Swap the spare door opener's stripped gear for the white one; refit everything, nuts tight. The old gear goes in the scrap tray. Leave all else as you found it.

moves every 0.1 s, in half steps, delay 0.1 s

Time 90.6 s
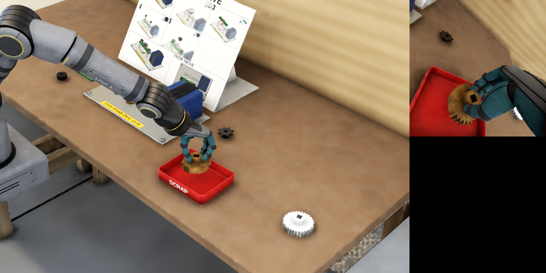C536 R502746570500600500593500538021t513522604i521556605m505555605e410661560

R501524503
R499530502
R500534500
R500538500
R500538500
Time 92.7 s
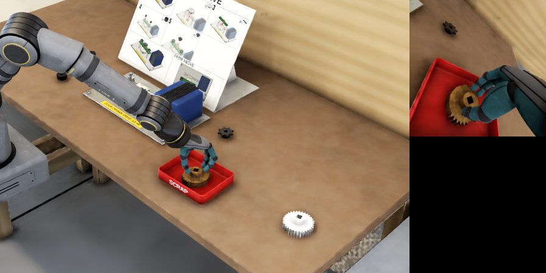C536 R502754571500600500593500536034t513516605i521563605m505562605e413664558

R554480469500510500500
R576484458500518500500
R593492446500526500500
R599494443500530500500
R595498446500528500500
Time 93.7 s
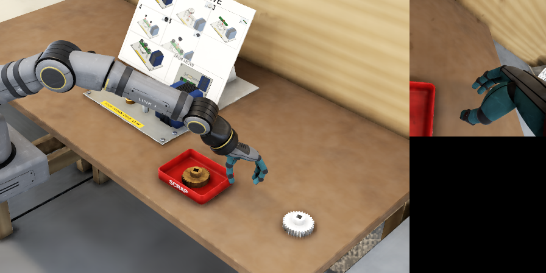C536 R530749554499600500599501512042t513512605i521566605m505566605e431683562

hold
R506500496
hold
hold
hold
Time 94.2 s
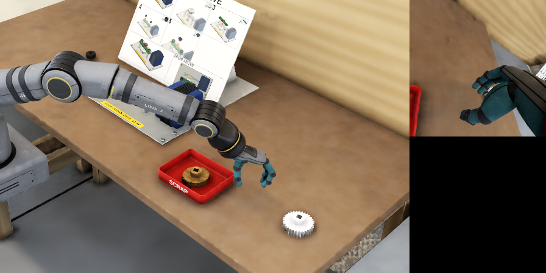C536 R534749552500600500599500511042t513512605i521566605m505566605e433688562

B500499500
B502492500
B506479500
B510463500
B513451500
B515443500
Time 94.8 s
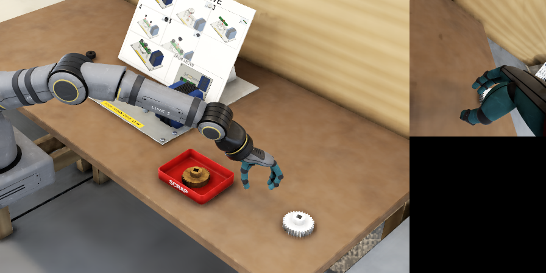C536 R540749548500600500599500511042t513512605i521566605m505566605e439688558

B516441500
B516444500
B513452500
B510463500
B505478500
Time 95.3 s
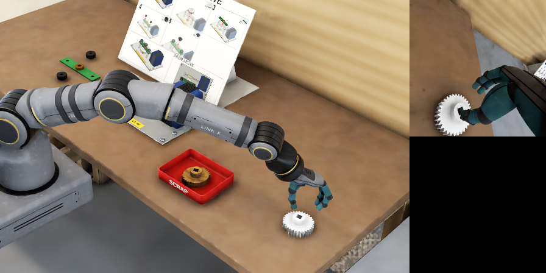C536 R565749532500600500599500511042t513512605i521566605m505566605e464688543

hold
hold
hold
hold
hold
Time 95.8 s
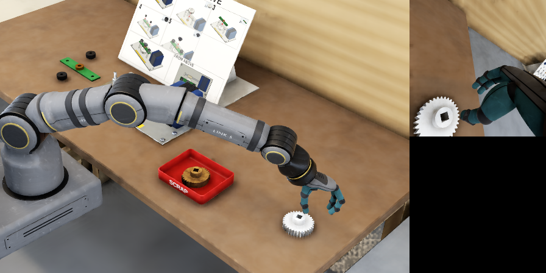C536 R569749530500600500599500511042t513512605i521566605m505566605e468688539

hold
R499498502
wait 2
R489500503500492500500
R476500508500482500500
R461498511500468500500
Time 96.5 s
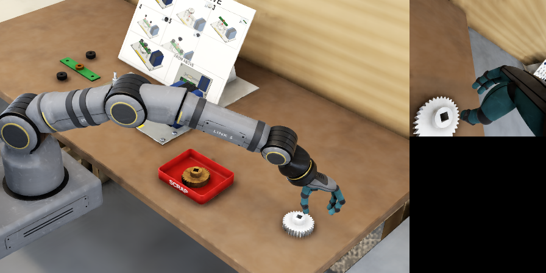C536 R569749530500600500599500512042t513512605i521566605m505566605e468687539

R455498513500458500500
R460498513500462500500
R470498510500474500500
R483500507499486502500
hold
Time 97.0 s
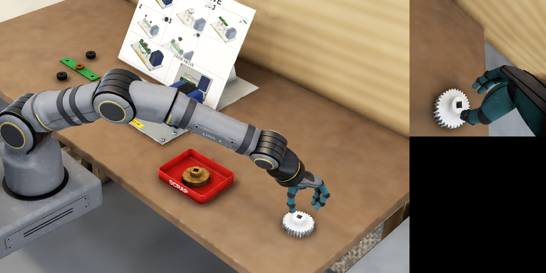C536 R561749532500600500594500535042t513512605i521566605m505566605e463681534

hold
R499500502
hold
R499500502
R500514500
R500528500
R500538500500502500500
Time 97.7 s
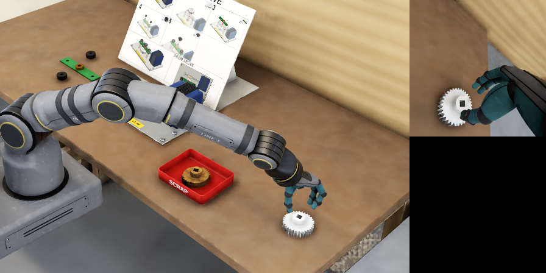C536 R560749532500600500593500537042t513512605i521566605m505566605e463681534

R500536500t500504500i499497500m500497500
R499530502t500507500i499495500m500495500
R500522500i500495500
R502514501t500505500i500495500m500495500
R502508501t500504500i500495500m500495500
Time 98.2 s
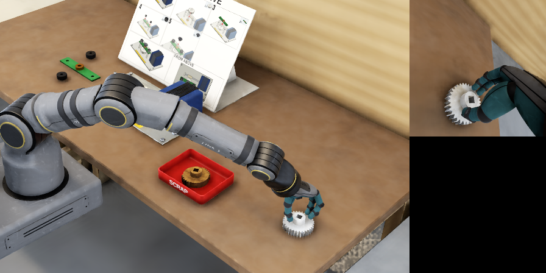C536 R560757532500600500593500536033t513517605i520562605m505562605e464684533

Rt500504500i500495500m500495500
Rt500504500i500494500m500495500
R499500502t500500499i500494500m500495500
Ri500499500m500495500
Rt500505499i499497499m500499499
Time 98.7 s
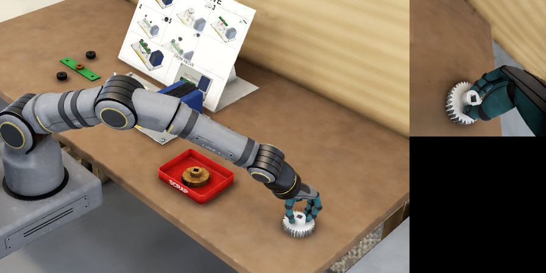C536 R560758532500600500593500536024t513520605i520556606m505556605e464684533

Rt501515497i499495498m500498498
R500498500t502521494i499491497m500495497
R500494500t502521494i499490497m500492497
R500480500
R499464502t502518495i498489497
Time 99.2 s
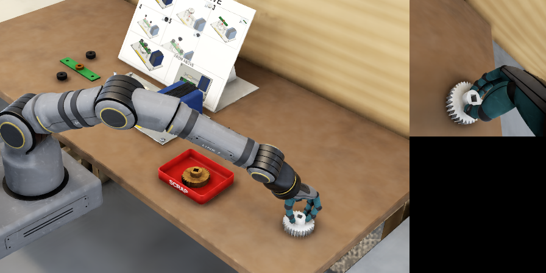C536 R560758532500600500593500536021t512522604i520556605m505555605e464684533

R495436509500498500500
R487414520500494500500
R471400544500488500500
R452402567500480500500
R433418596502470501500
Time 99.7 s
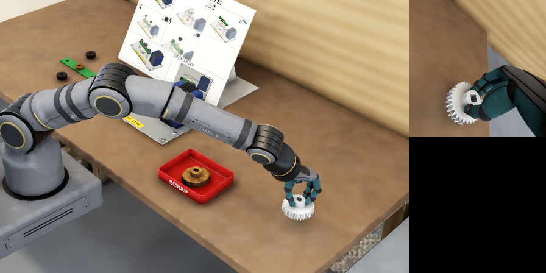C536 R558745535500600500592500539021t512522604i520556605m505555605e461677535

R418438615502460501500
R409460629502452501500
R405478633500444500500
R403490637499440502500
R403496637499436502500
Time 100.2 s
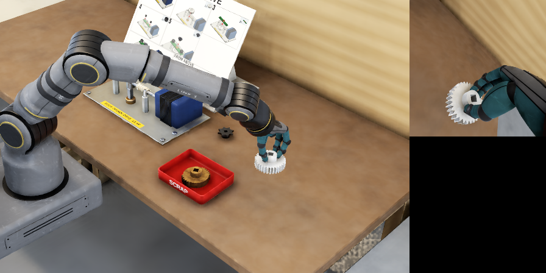C536 R542732558501600500577500563021t512522604i520556605m505555605e448662540

R403498637501434503500
R403498637502432501500
R403500637502434501500
R403500637502434501500
R403500637501440503500
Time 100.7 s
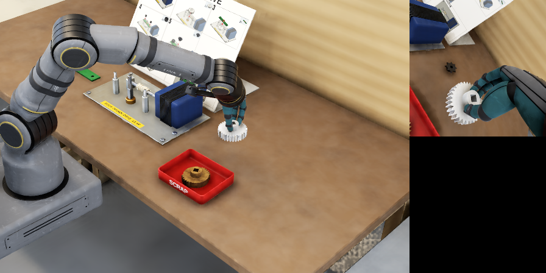C536 R521731587501600500540500592021t512522604i520556605m505555605e442657544

R404498635501444503500
R408498631502454501500
R413498622502462501500
R424498609500472500500t503519494
R433498596500480500500
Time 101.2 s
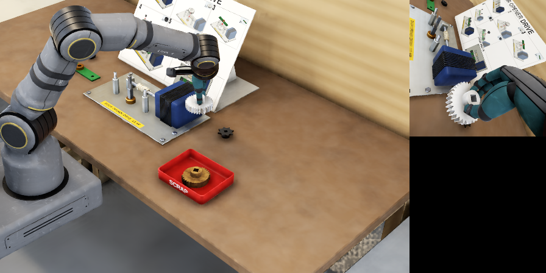C536 R502731615500600500502500600021t512522604i520556605m505555605e442656551

R445500577500488500500
R456498560
R470498541
R482498527502498501500
R491500513
